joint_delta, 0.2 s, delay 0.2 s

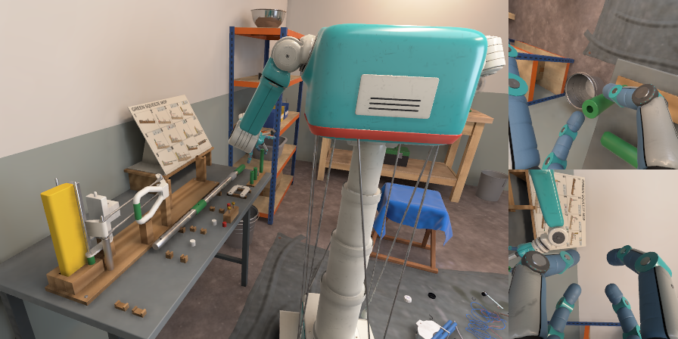R joints 74 33 -93 120 118 21 -3, 308 125 433, 3 100 -3, 71 0 70, 42, tips 0 -28 123, 28 0 123, 0 28 123, -28 0 123. L joints 5 25 3 90 45 -67 39, 477 369 125, 48 -30 -82, -68 -72 -13, 32, tips 0 22 123, 93 0 111, 0 -23 123, -92 0 112. Torso joints 623. Base. Camera -920 295 584, 93 7 -37, 9 -99 4

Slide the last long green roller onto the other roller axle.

R500500500500500500500501t500500499i500500500m500500500r500500500 L500500500500500500500490t500494500i503500497m500505500r496500496 B500500500
